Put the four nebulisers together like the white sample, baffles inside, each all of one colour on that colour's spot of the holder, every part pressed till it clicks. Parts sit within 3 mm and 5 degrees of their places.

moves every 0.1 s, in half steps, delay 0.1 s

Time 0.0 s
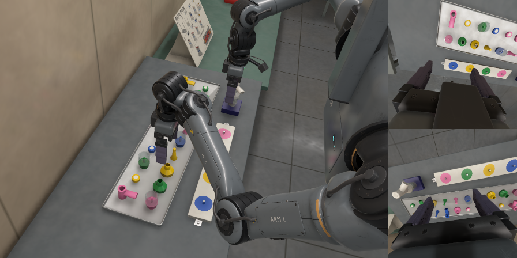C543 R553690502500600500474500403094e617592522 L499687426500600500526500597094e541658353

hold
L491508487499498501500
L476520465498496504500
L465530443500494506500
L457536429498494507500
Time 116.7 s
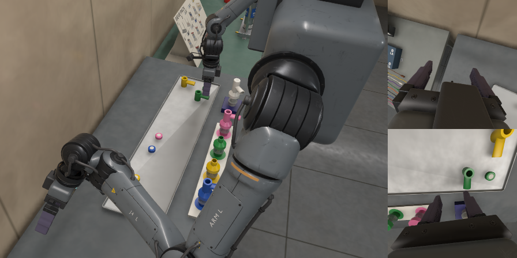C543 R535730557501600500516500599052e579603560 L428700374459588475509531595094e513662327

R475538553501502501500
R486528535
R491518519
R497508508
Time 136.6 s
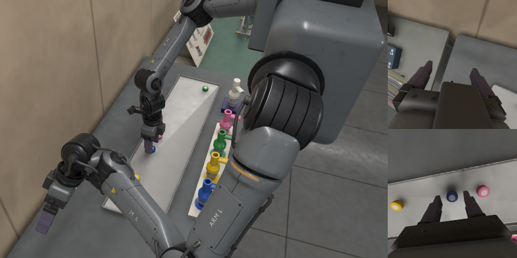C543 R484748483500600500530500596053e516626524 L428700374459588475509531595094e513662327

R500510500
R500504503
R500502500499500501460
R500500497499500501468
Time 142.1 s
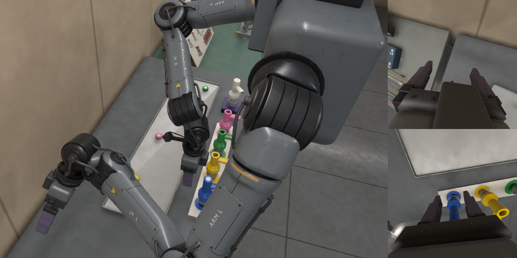C543 R511725432500600501527499596052e499619494 L428700374459588475509531595094e513663327

R415538531e502490523
R415538531500502500500
R418536532
R418536532
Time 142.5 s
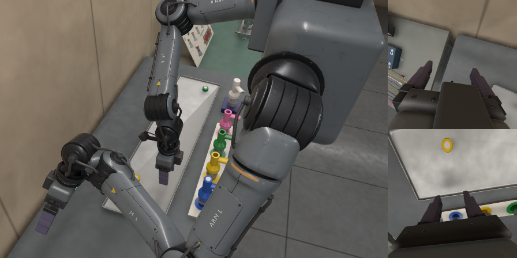C543 R495733438501600501528499596052e499618497 L428700374459588475509531595094e513663327

R418540532499502501500
R421540529
R431534525500502500500
R444528519e508524488
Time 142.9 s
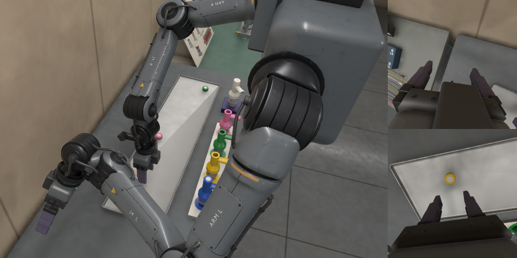C543 R476742445501600500529500596052e500621495 L428700374459588475509531595094e513663327

R463520512e509524495
R481516509
hold
hold
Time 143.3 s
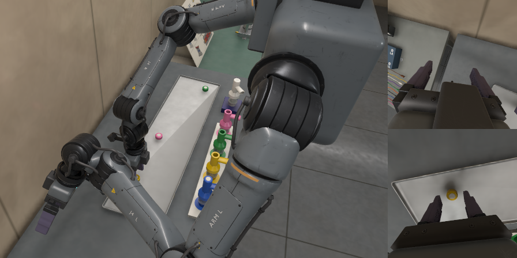C543 R472744447501600500529500596052e501625493 L428700374459588475509531595094e513663327

R500500500
hold
R500502500500500500460
R500516500500500500460
R500528500500500500460
R501522499
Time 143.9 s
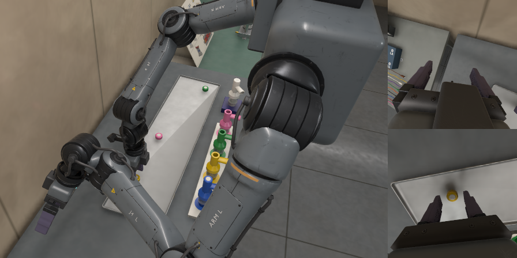C543 R472748447501600500529500596049e502627492 L428700374459588475509531595094e513663327

R500512500500500500460
R499504501501500501466
hold
hold
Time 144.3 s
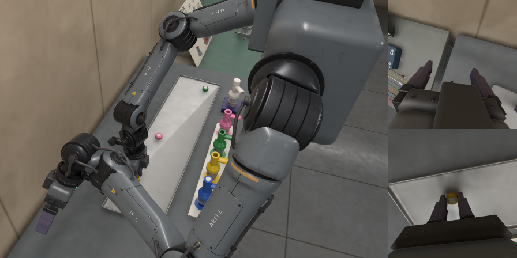C543 R473749446500600500529500596027e502628491 L428700374459588475509531595094e513663327

hold
hold
R520482504
R544462506
R568450509
